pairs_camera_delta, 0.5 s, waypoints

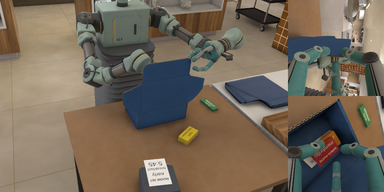R 101 -7 1291, 50 59 63, 71 13 -69, 44, tips 0 -34 147, 17 10 142, -31 19 147. L 205 -140 1145, -82 47 -31, 9 -43 -90, 27, tips 0 20 147, 20 -11 147, -19 -11 147. Base. Camera 815, 4 -83 -56

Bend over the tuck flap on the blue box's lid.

R: position x=-78 y=-47 z=-39 rotation rx=-13.1 ry=-8.7 rz=-15.2 grip=+22 thumb thumb_x=+0 thumb_y=-7 thumb_z=+0 index index_x=+17 index_y=+10 index_z=+4 middle middle_x=-6 middle_y=+1 middle_z=+0 | L: position x=-18 y=+6 z=-4 rotation rx=+0.0 ry=+0.5 rz=-0.4 grip=-20 thumb thumb_x=+0 thumb_y=-11 thumb_z=+0 index index_x=-9 index_y=+5 index_z=+0 middle middle_x=+9 middle_y=+5 middle_z=+0 | base forward=+0 left=+0 turn_left=+0.0
